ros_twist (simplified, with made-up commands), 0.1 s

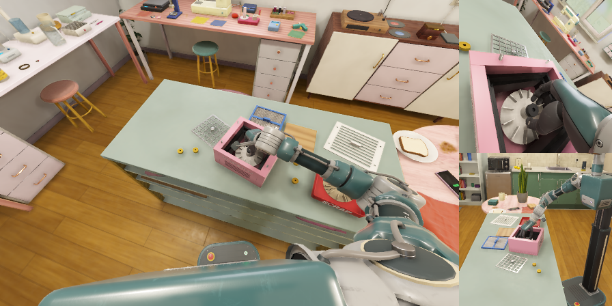R 506 -132 68, 0 0 -100, 100 8 0, 35, tips 15 22 125, 24 71 125, 6 71 125, -10 42 64, -22 39 59. Base. Head -5 58. Camera 121 -11 666, 53 -4 -85, -9 -100 0

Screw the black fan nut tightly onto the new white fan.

twist: {linear: {x: -0.007, y: 0.013, z: 0.003}, angular: {x: 0.01, y: 0.01, z: 1.73}}
gripper: {position: 0.035}
thumb: {thumb_x: 0.000, thumb_y: 0.000, thumb_z: 0.000}
index: {index_x: 0.000, index_y: 0.000, index_z: 0.000}
middle: {middle_x: 0.000, middle_y: 0.000, middle_z: 0.000}
ring: {ring_x: 0.000, ring_y: 0.000, ring_z: 0.000}
little: {little_x: 0.000, little_y: 0.000, little_z: 0.000}
cmd_vel: {linear: {x: 0.000, y: 0.000}, angular: {z: 0.00}}
head: {pan: 0.00, tilt: 0.00}
